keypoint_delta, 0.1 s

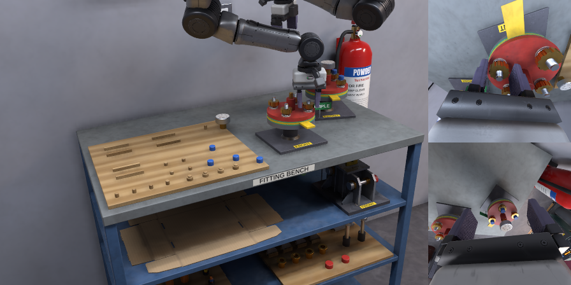R 240 317 1628, 7 99 14, 61 -16 78, 94. L 262 475 1286, 0 100 0, -100 0 9, 41. Base. Camera 609, -2 42 91, 100 6 0

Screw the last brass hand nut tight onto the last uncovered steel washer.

R500500500 L500500499504500476498500525 B500500500
